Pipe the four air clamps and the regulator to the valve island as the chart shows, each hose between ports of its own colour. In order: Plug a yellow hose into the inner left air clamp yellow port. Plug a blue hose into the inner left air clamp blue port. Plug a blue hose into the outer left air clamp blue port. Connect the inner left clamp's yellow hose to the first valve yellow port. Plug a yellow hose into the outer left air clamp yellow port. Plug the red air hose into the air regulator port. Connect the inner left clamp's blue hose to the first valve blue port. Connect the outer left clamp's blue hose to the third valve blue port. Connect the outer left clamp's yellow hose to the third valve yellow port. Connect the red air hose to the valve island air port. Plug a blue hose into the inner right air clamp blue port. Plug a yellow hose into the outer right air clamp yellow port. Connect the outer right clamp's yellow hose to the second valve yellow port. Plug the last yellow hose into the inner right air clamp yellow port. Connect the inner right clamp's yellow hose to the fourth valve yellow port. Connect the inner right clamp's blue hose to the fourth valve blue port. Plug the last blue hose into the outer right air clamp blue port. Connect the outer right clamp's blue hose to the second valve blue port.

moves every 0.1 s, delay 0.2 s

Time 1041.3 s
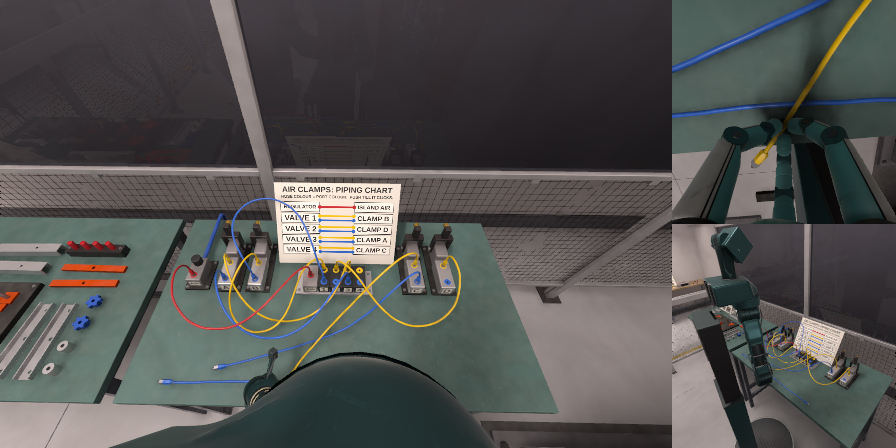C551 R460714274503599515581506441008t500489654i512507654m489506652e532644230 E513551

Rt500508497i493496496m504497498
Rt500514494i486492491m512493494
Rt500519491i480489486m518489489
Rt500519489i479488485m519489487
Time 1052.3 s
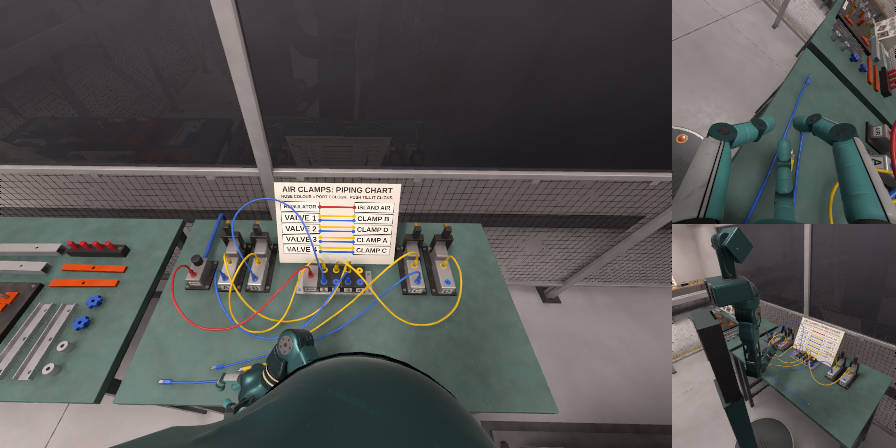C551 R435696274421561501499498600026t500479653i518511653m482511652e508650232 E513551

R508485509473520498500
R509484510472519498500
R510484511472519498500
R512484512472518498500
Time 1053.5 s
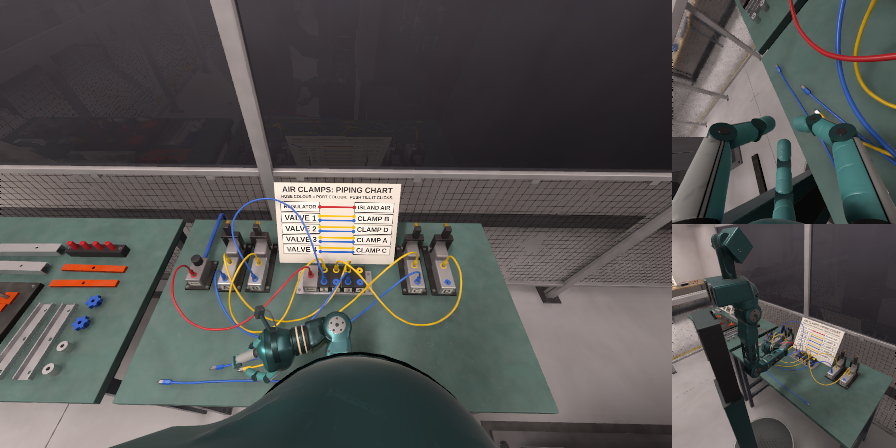C551 R448681287423562485560579516026t500479653i518511653m482511652e504650233 E513551

R501541501
R500540500500500499500
R500533500
R500519499
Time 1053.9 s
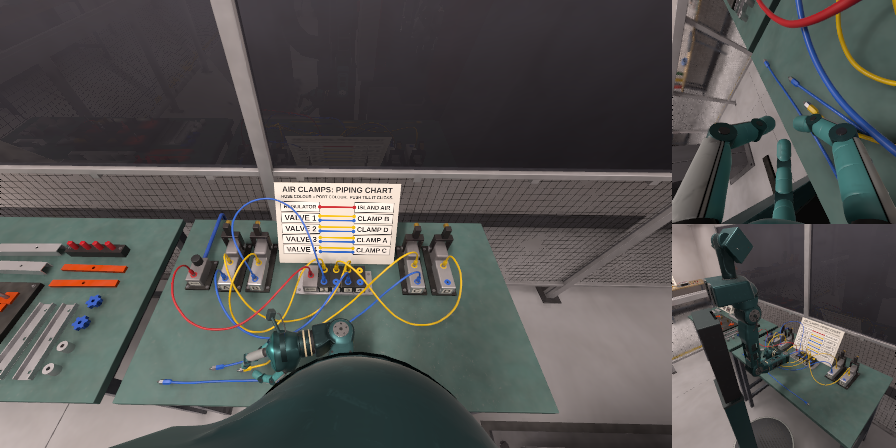C551 R448696287422561484559580512026t500479653i518511653m482511652e503650238 E513551

hold
hold
hold
R500505500
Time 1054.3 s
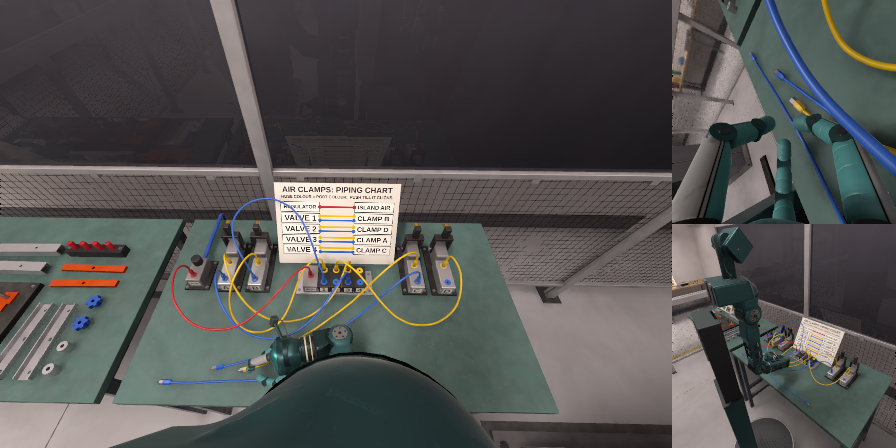C551 R448703287423561484560579512026t500479653i518511653m482511652e504650240 E513551

R500510500
hold
R501502501
hold
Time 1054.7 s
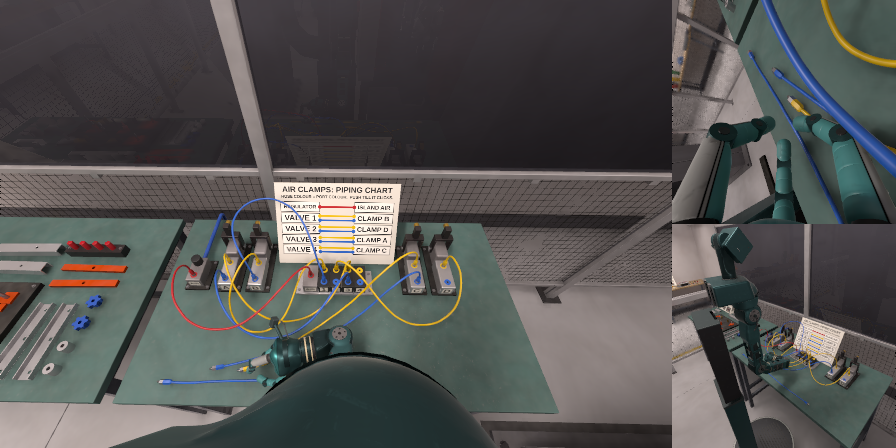C551 R448705287423561484560579512026t500479653i518511653m482511652e503650241 E513551

R500500500
hold
hold
hold
hold
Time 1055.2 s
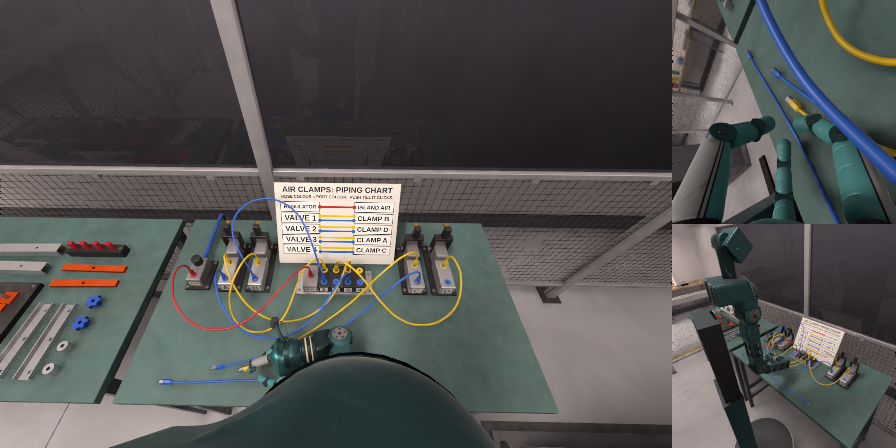C551 R449705287423561484560579512026t500479653i518511653m482511652e504650241 E513551

R495502501
R489504503
R482507506
R479509507
R482510507
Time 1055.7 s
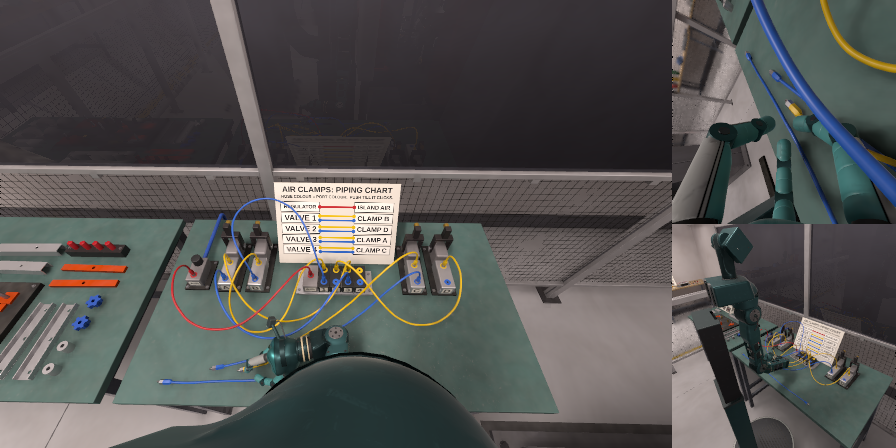C551 R444707288423561484560579512026t500479653i518511653m482511652e503650244 E513551

R488510504
R495509502501501500500
R499509500
R500507500
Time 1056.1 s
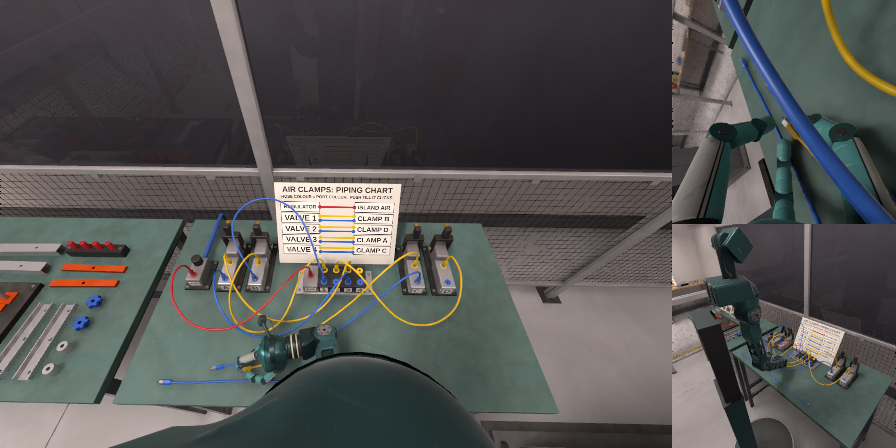C551 R439711290423561485560579512026t500479653i518511653m482511652e502650249 E513551

R501507499
hold
R500506497i504502502
Ri505503502
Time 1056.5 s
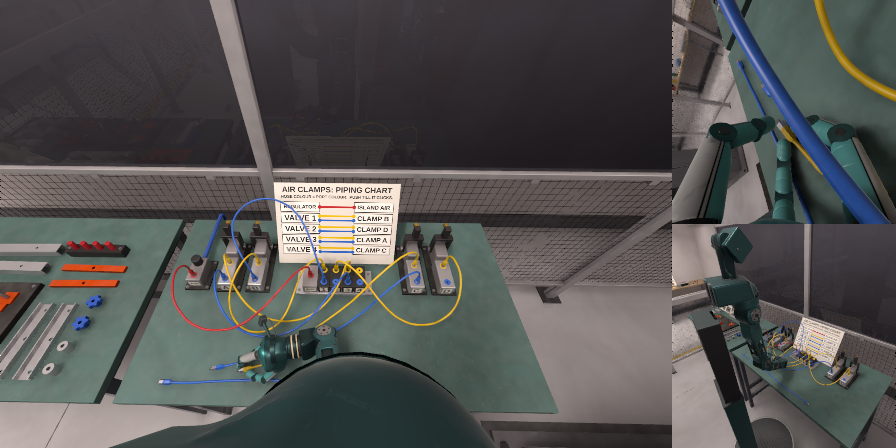C551 R438712291422561486560579513023t500479653i515509651m482510652e502650251 E513551

Ri506503503
Ri507504503
hold
Ri508505504
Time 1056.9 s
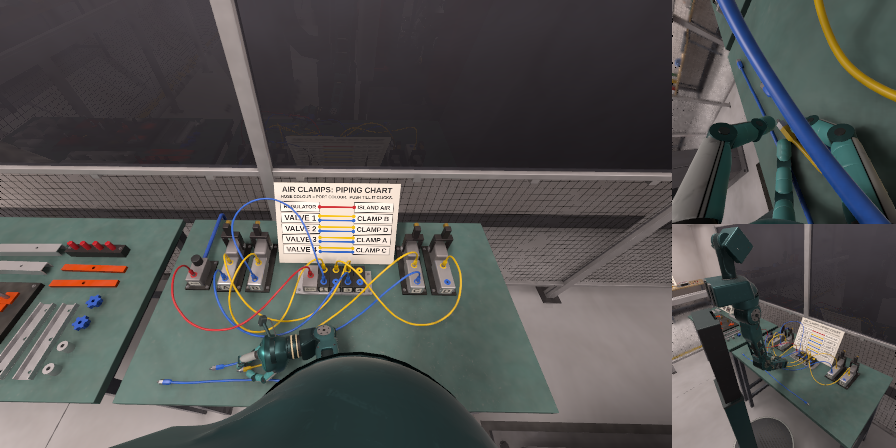C551 R438712291422561486560579513023t500479653i515509651m482510652e502650251 E513551

hold
Ri509505504
Ri510506504
hold
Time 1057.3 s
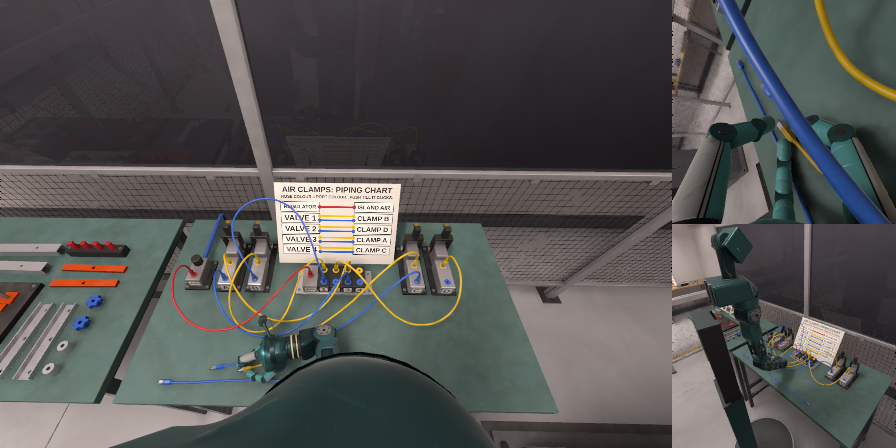C551 R438712291422561486560579513023t500479653i515509651m482510652e502650251 E513551

Ri511506505
R500505498i512507505m499501500
R500503498
R501501498499501499500i513507505
R504500496499503499500m498501501
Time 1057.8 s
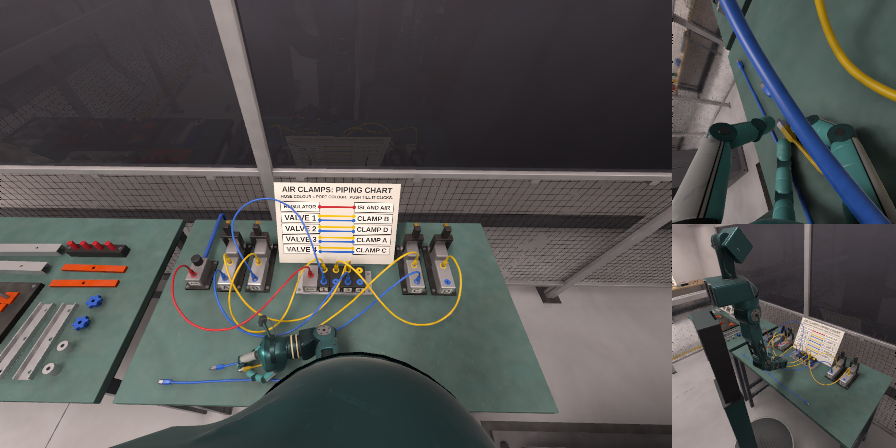C551 R438712291422561486560579513023t500479653i516509651m482510652e502650251 E513551

R506501494499506499500i512507504m499500500
R508503493499507499500i511506503
R507505492499506499500m501500500
R505506494
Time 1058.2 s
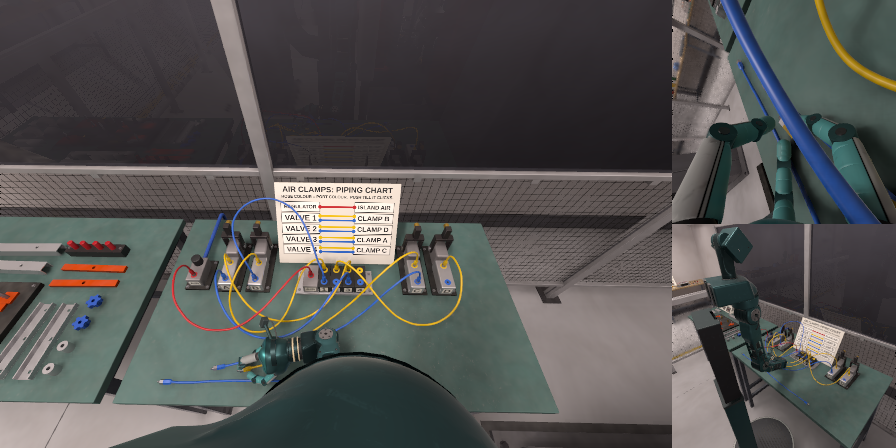C551 R440711290422561490561579509027t500479653i520511654m481511653e503650244 E513551

R503507496498502499500i508504502
Ri507504502
hold
hold
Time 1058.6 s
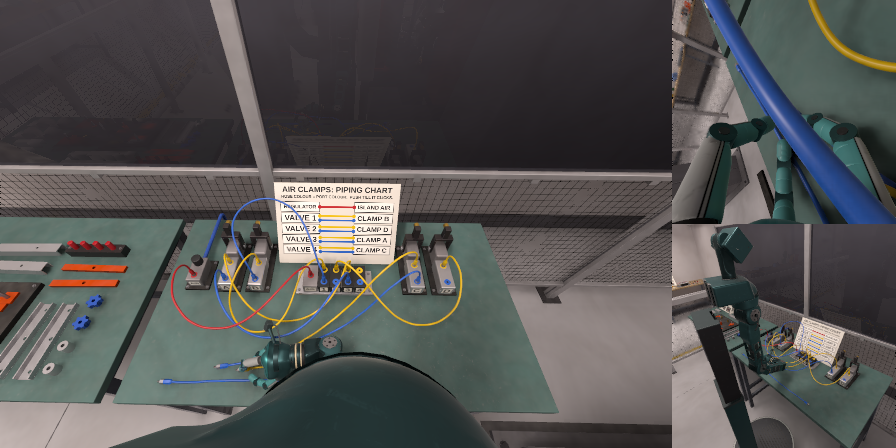C551 R441712289421561494560579507027t500479653i520512653m482511653e503650242 E513551

Ri507504502
hold
hold
hold
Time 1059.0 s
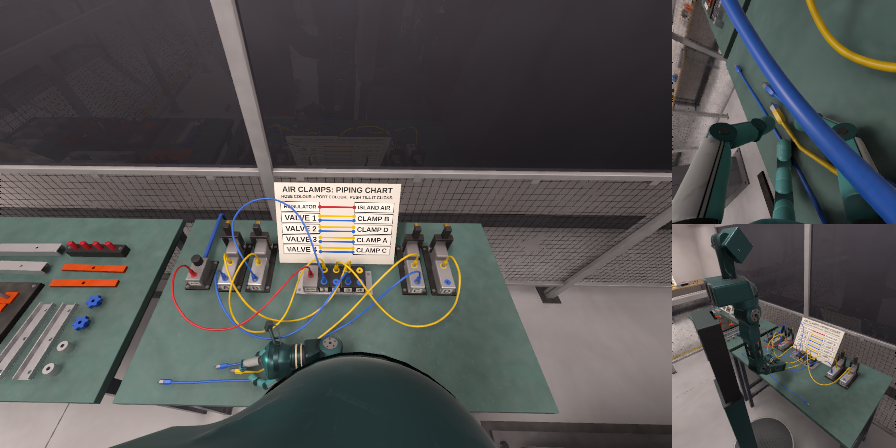C551 R441712289421561495561579507026t500479653i519511653m482510653e503650242 E513551

Ri507504503
hold
hold
R501502496i506504503
R502498496
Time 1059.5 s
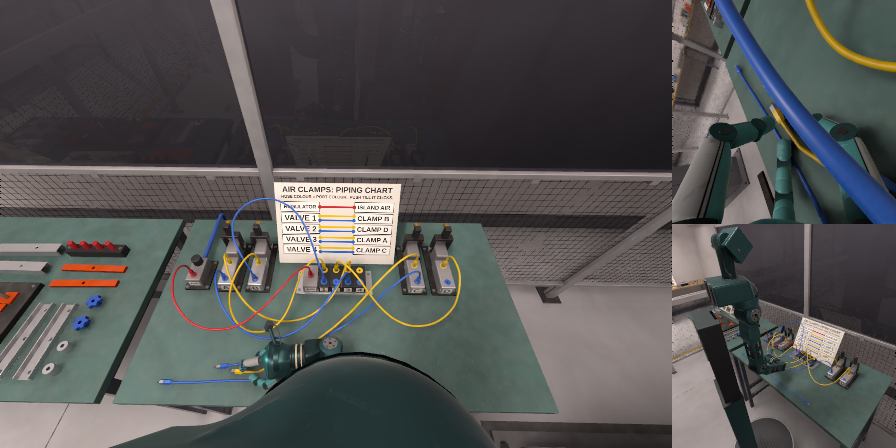C551 R441712289421561495561579507026t500479653i519511653m482510652e503650242 E513551

R505494498498497499500i505503502
R507492501499494500500
R508493503499493500500i498499499
R508496502499493500500i495497498
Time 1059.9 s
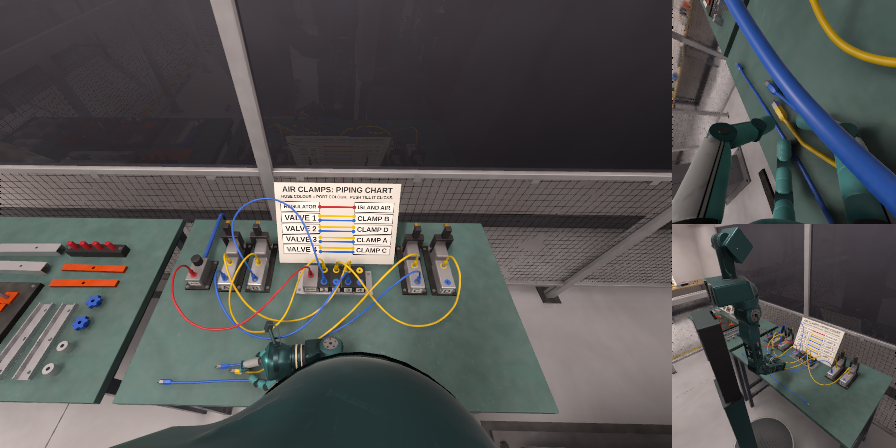C551 R443709288422562490561579509030t500479653i524514655m482510653e504650241 E513551

R505498501
Ri496498498
hold
hold
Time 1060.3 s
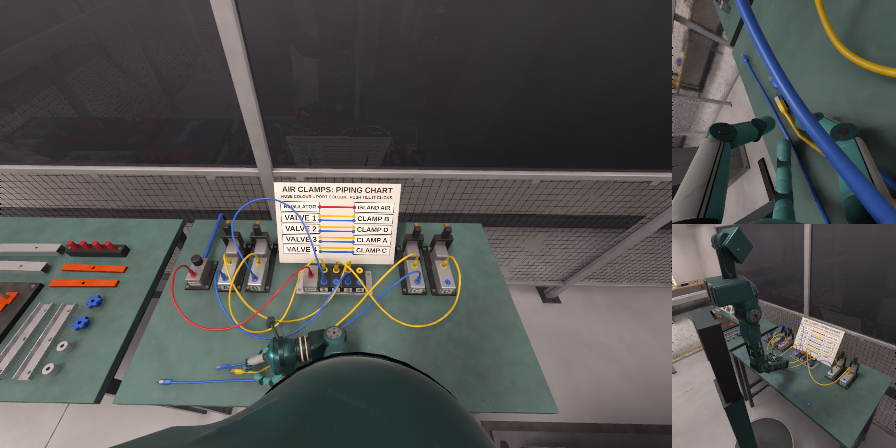C551 R445708289422561485560579512027t500479653i520512653m482510653e503650244 E513551

hold
hold
hold
R504501500500502500500
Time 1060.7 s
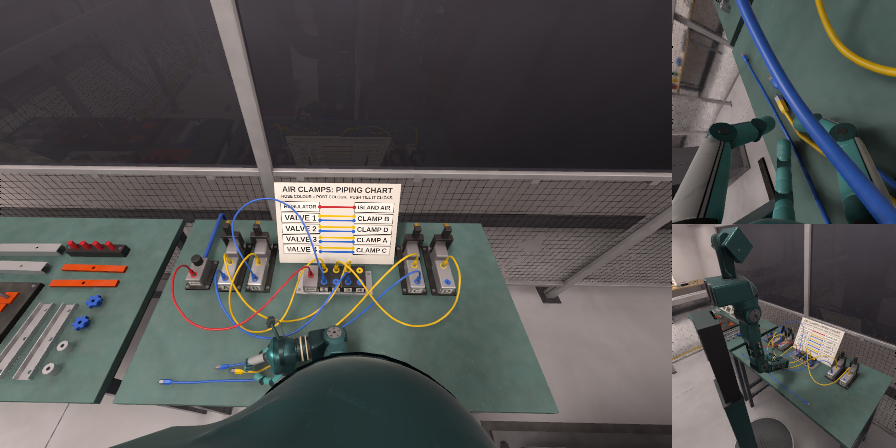C551 R445708289423561485560579512026t500479653i519511652m482510653e503650244 E513551

R507503501500505500500
R509505501500507499500
R510507501500507499500
R506508500500505500500
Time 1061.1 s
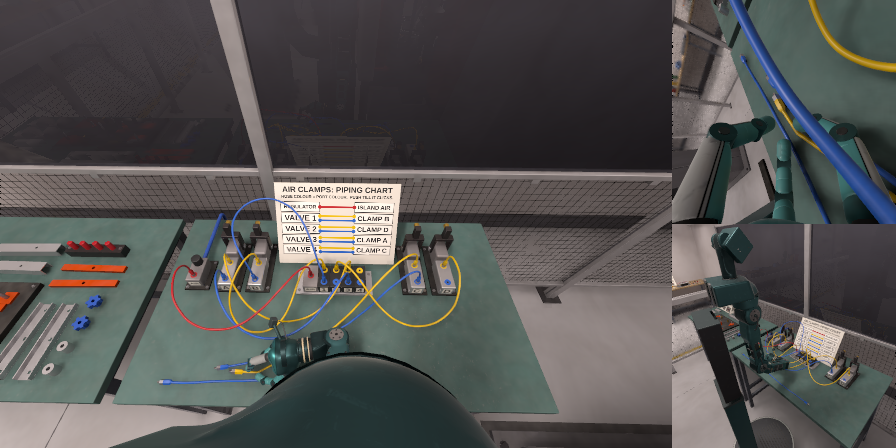C551 R447709289422561489561579509026t500479653i519511652m482510653e504650242 E513551

R500508500500503500500
R494505500500502500500
R491503499500502500500
R488502498500503500500
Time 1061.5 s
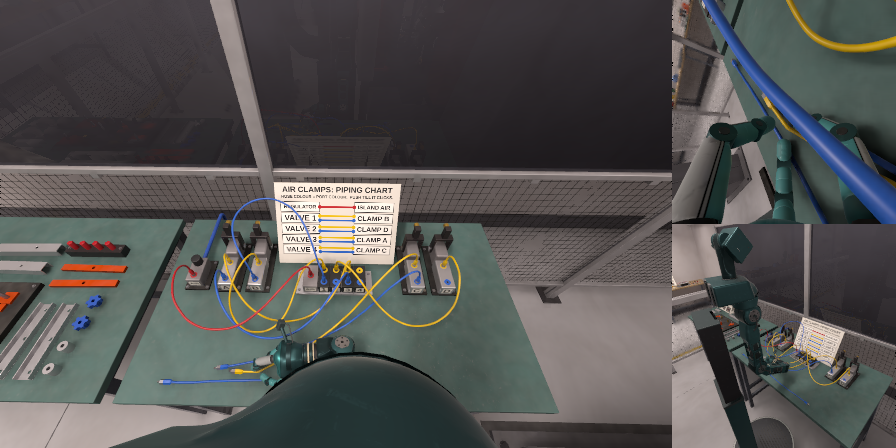C551 R449712289422562494561579505026t500479653i518511652m482510652e503650241 E513551

R486502498500503500500
R486502497500503500500
R486502497500504500500m498501501
R486502497500504500500
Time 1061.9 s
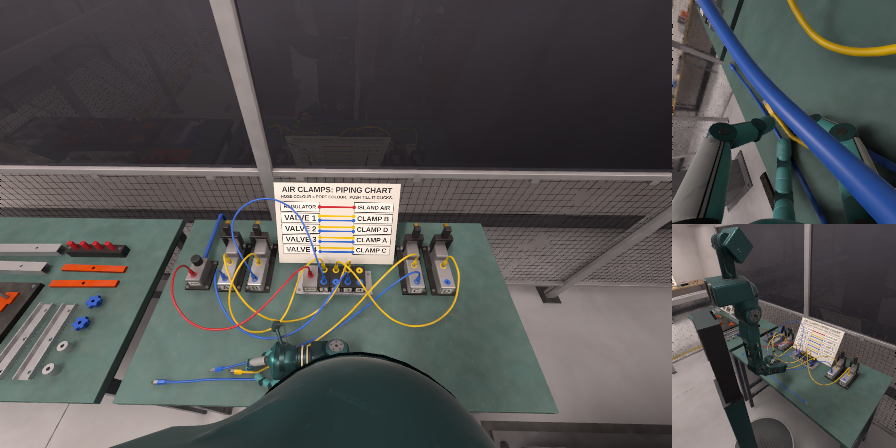C551 R443712289421562498562579502024t500479653i518510652m483510652e503650239 E513551

R486502498500503500500i501501501
R486501498500503500500m497502501
R486502498
R487503498500502501500
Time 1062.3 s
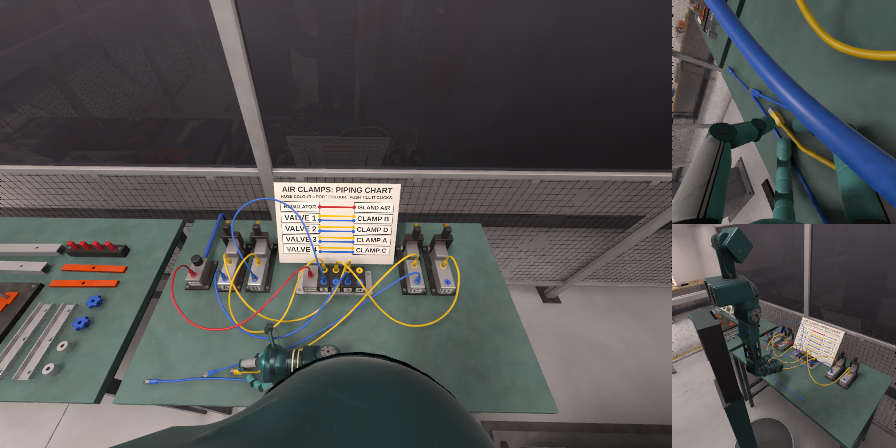C551 R438712289422562501562578499025t500479653i518510652m483510652e504650236 E513551

R489503498500502500500m497502501
R492504498
R494505499
hold
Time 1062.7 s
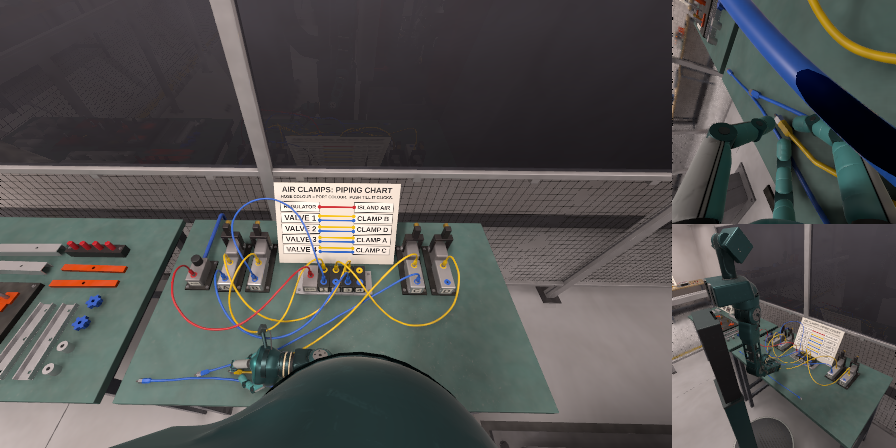C551 R434712288422562504562578498025t500479653i518511652m483510652e505650236 E513551

Rm496502502
hold
Ri502501501m495503502
hold
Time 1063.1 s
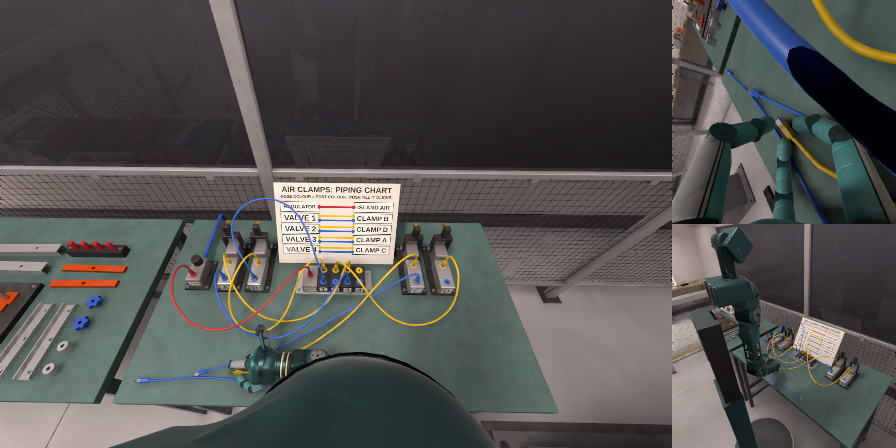C551 R433712289422562504562578498025t500479653i518510652m483510652e505650236 E513551

hold
hold
hold
hold
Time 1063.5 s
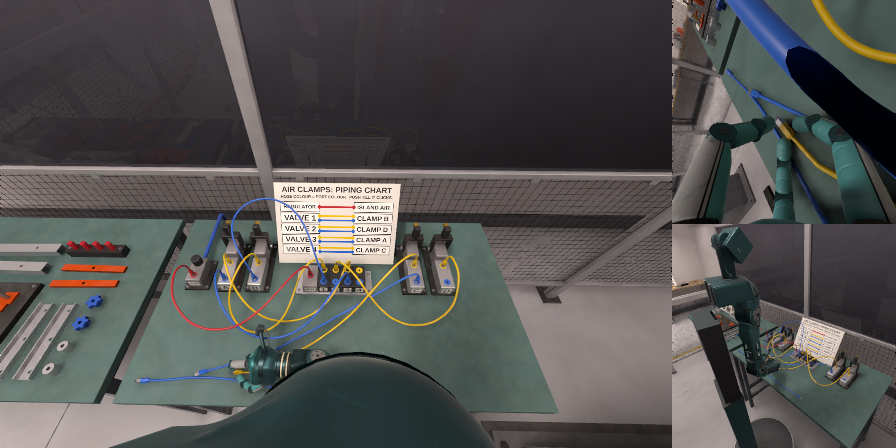C551 R433712289422562504562578498025t500479653i518510652m483510652e505650236 E513551

R497504498m494503502
R496504498
Ri502501501
Ri502501501
Rm494503503
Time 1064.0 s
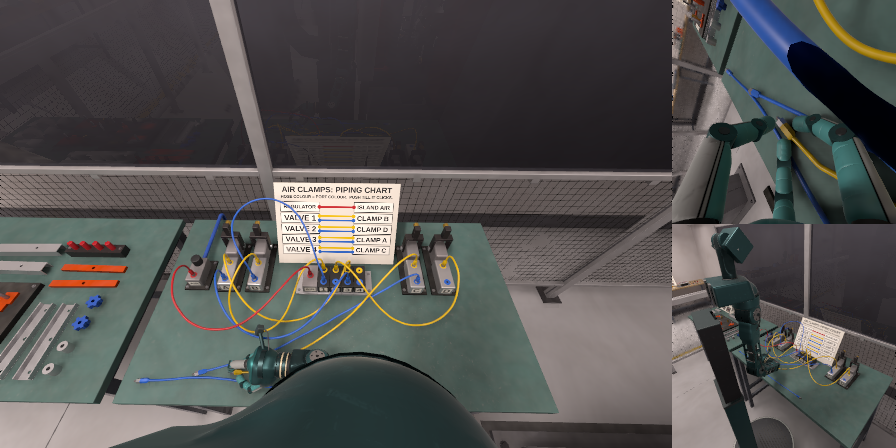C551 R433712288422562504562578498025t500479653i518510653m482510652e505650236 E513551

hold
Ri502501501
hold
Rm494504502
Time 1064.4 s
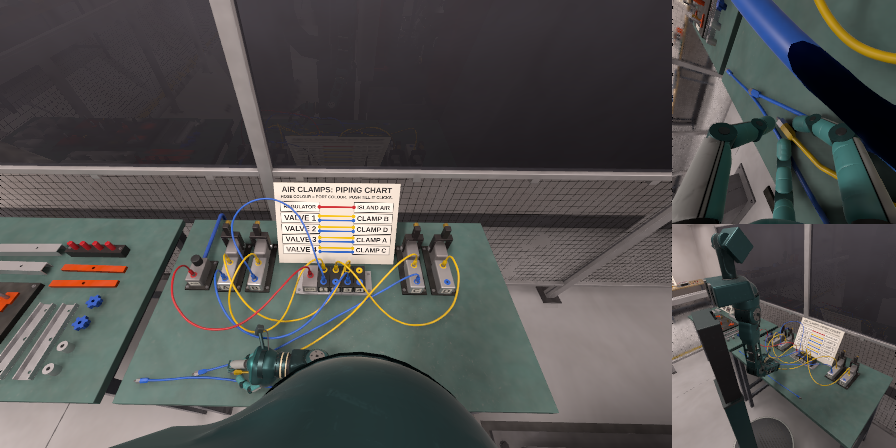C551 R433712288422562504562578498025t500479653i518511653m482510653e505650236 E513551

hold
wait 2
Ri502501500m493504502
hold
R498504498
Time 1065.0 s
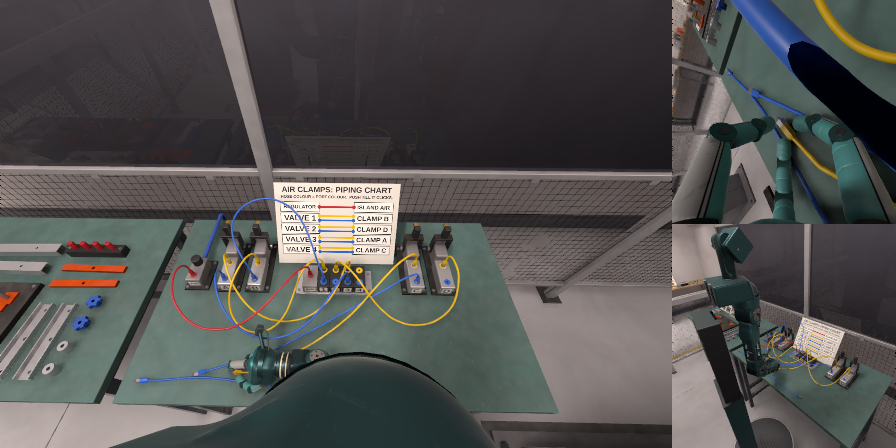C551 R433712288422562504562578498025t500479653i518511653m482510653e505650236 E513551

hold
hold
hold
Ri502501501
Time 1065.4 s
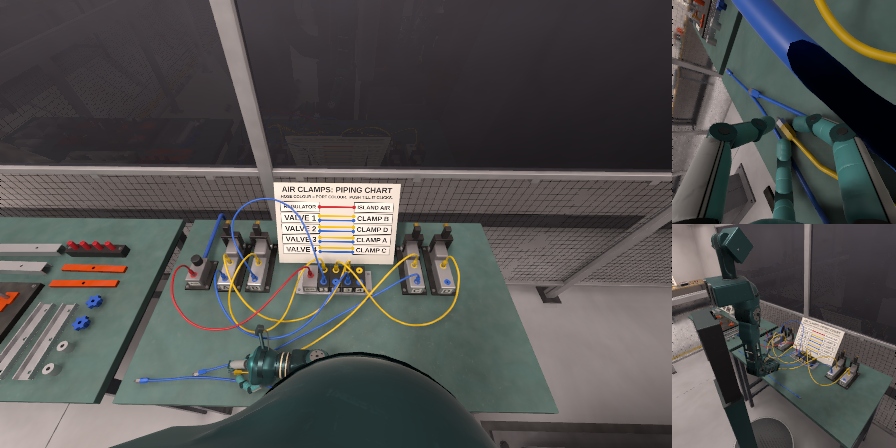C551 R433712288422562504562578498025t500479653i518511652m482510652e505650236 E513551

hold
hold
Rm492504502
hold
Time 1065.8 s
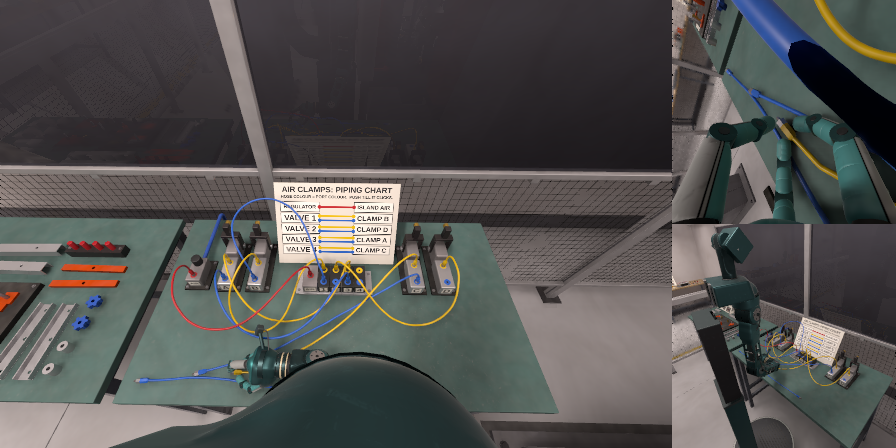C551 R433712288422562504562578498026t500479653i518511652m482510652e505650236 E513551

Ri502501502
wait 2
R498504498i502501501
hold
Rm492504503
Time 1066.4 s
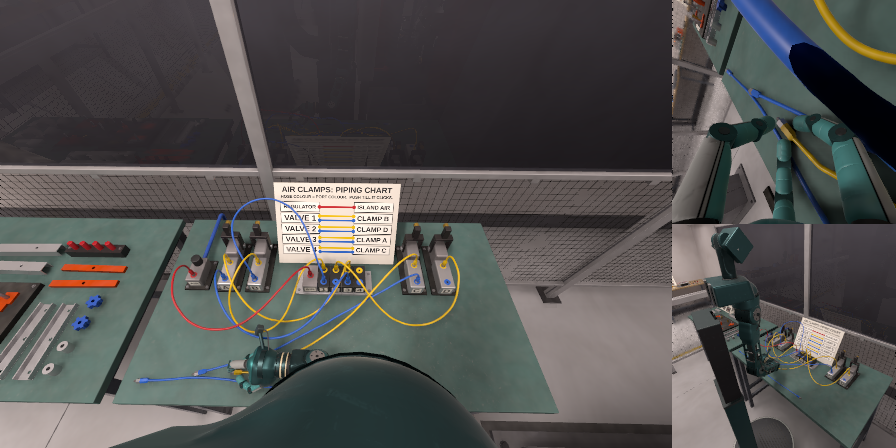C551 R433712288422562504562578498026t500479653i519511653m482511652e505650236 E513551

Ri502501500
hold
hold
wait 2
Rt500503500i499500501m497502502
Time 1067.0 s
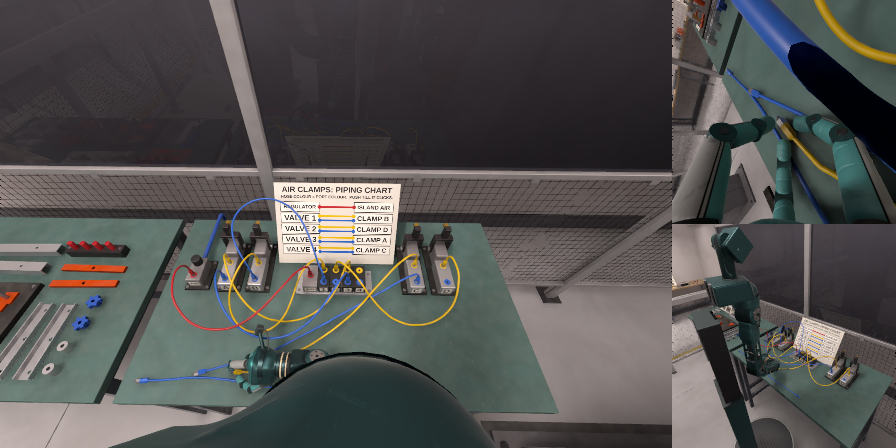C551 R433712288422562504562578498026t500479653i519511652m482511652e505650236 E513551

Rt500505500i496498500m503498501
Rt500505500m504498500
Rt500505500i495497500m505497500
Rt500505500i495497500m505497500
Rt500505500i495497500
Rt500505500i495497500m504498500
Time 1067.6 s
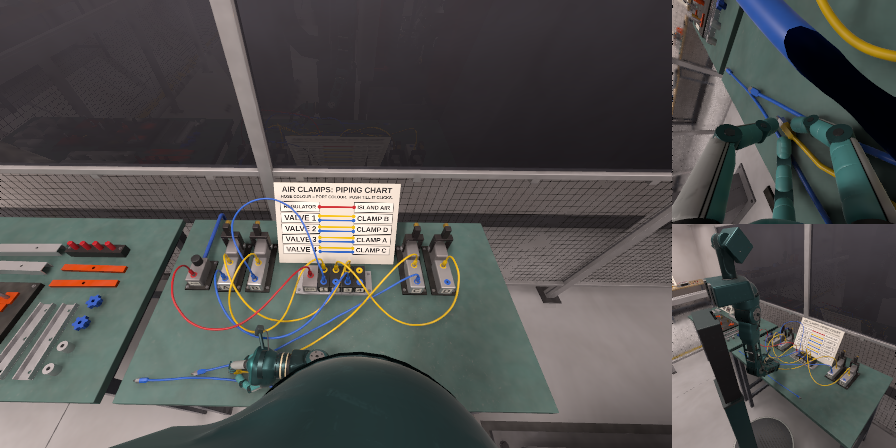C551 R433713288422562504562578498014t500486653i514508653m487507652e505650236 E513551

Rt500505500i499499500m505497500
Rt500505500i500500499
Rt500505500m506497499
Rt500506500m507496499
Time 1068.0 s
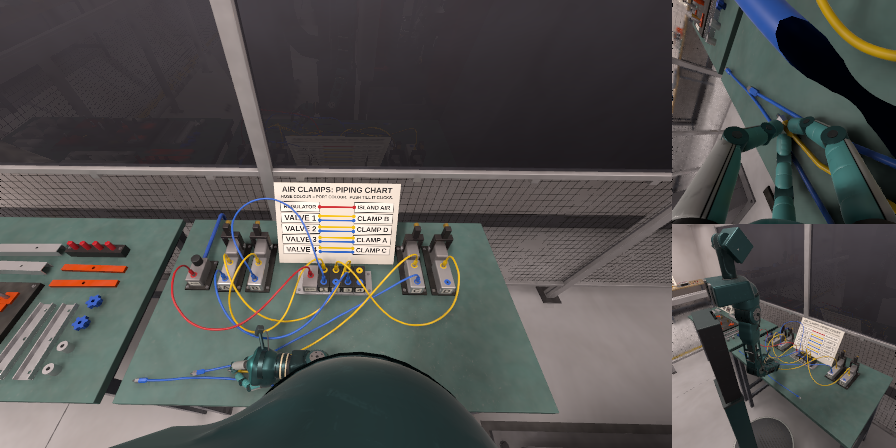C551 R433713288422562504562578498007t500491653i513507654m490506654e505650236 E513551

Rt500506500
Rm508496498
Rt500505498i496498499m508496496
Rt500509495i491495496m513492493
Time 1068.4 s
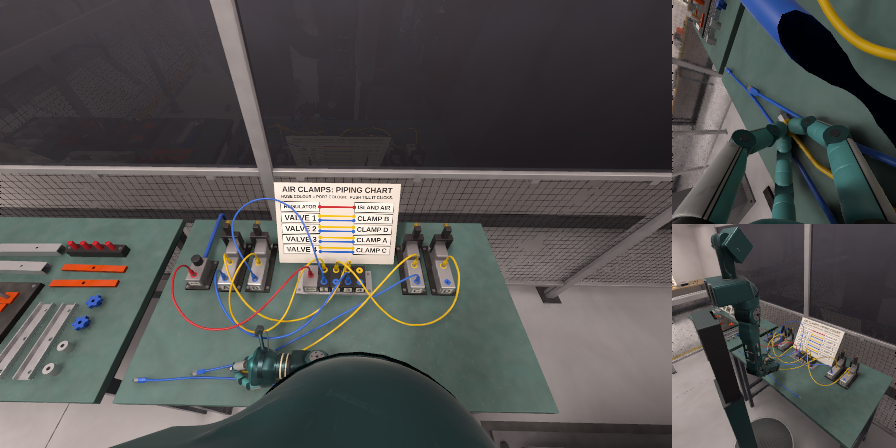C551 R433713288422562504562578498004t500495654i513508653m491505655e505650236 E513551

R499499500
R499496500
R499488499m513492492
R500480499t500509495i491495495m514492491
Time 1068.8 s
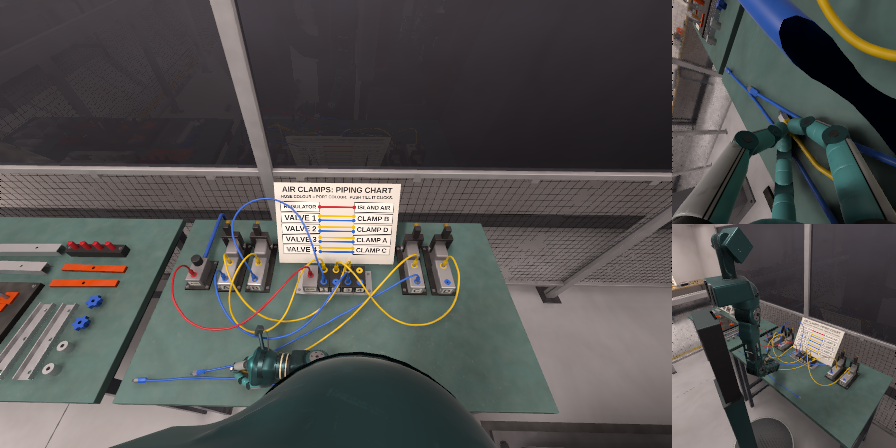C551 R433712288422562504562578498001t500497653i512507652m491505655e505650235 E513551

R500479499t500510495i490494495m516491491
R500483500500500501500t500510494i489494494m517490490
R500491500t500511493i488493493m518490489
R500496501t500512493i487493492m519489488
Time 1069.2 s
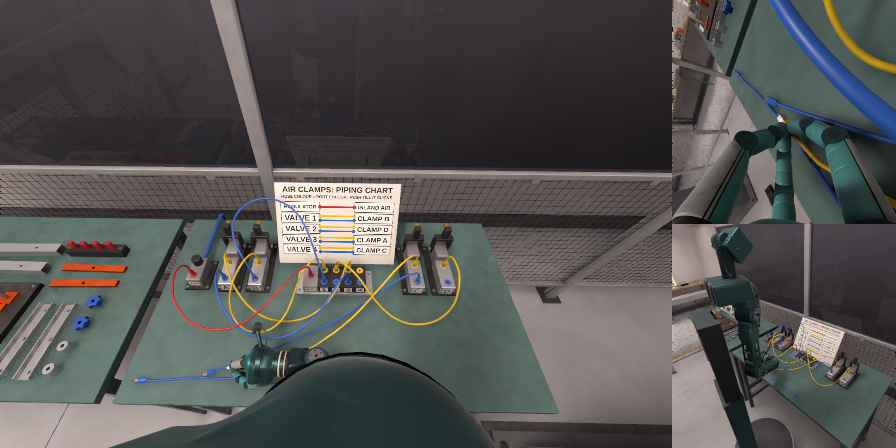C551 R432705288422562504562578498001t500497653i511507652m491505655e507650231 E513551

Rt500513493i486492492m520488487
Rt500513493i485491491m521488487
Rt500514492i484491490m522487485
R500495500t500515491i483490489m523487484
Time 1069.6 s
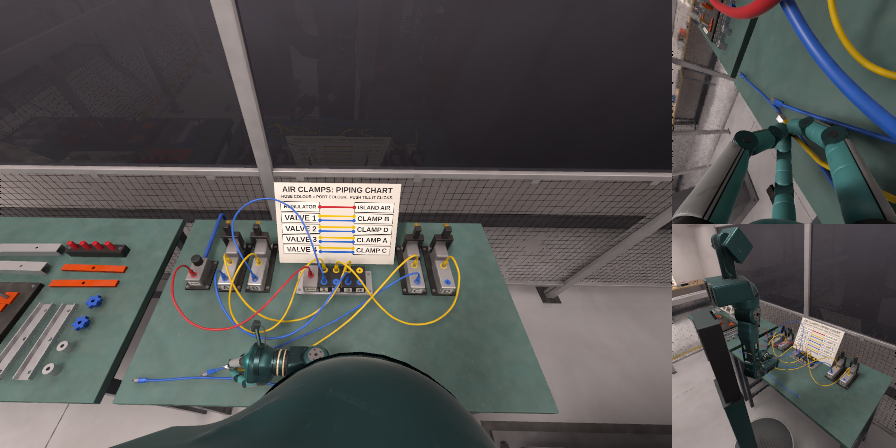C551 R433703288422562504562579498000t500498653i511506652m491505655e507650230 E513551

R500489501502499499500i482490489m524486484
R502480503506496495500t500516490i481489488m525486483
R504470506510493492500t500517490i480489487m526485482
R508460511515490488500t500518489i479488486m527484481
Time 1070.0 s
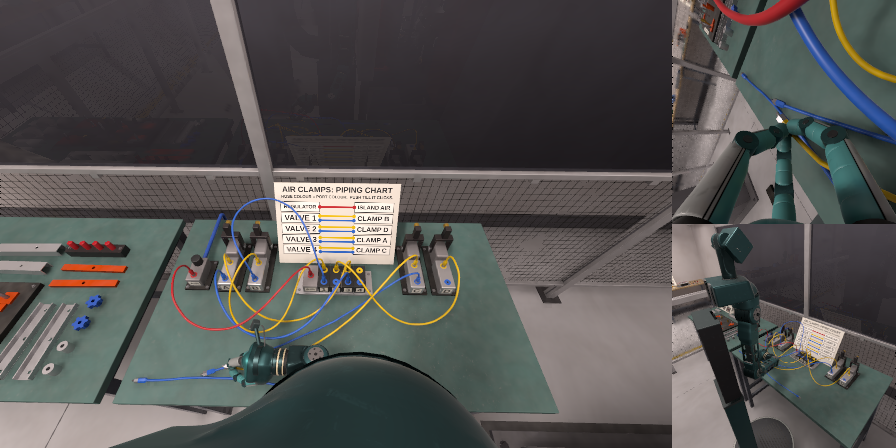C551 R433700288422563504563578500000t500498653i511506652m491505655e508649229 E513551

R513455517520489484500t500518488i478488485m528484479
R521456523523490481500t500519488i478487484m529483479
R527460527525492479500t500520487i477487483m530483477
R533466531526494479500i476486482m531482476
